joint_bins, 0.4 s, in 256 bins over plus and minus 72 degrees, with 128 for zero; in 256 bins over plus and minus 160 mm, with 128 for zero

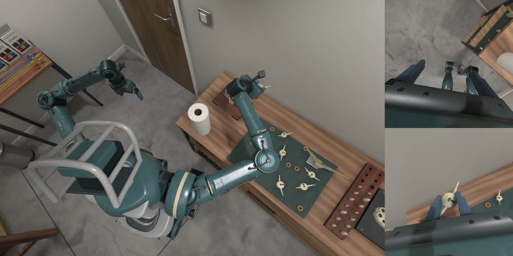R joints 93 55 -81 92 -134 87 73, 612 -399 247, 59 -46 -67, -62 -78 -1, 34. L joints 118 50 -98 106 111 -98 57, 418 214 252, 0 0 -100, 0 -100 0, 110. Torso joints 251. Base. Camera 63 -352 1032, 31 24 -92, 30 -94 -14

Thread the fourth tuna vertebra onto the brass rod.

135 101 124 105 125 152 149 68 128 128 128 128 128 128 128 255 127 128 128 128
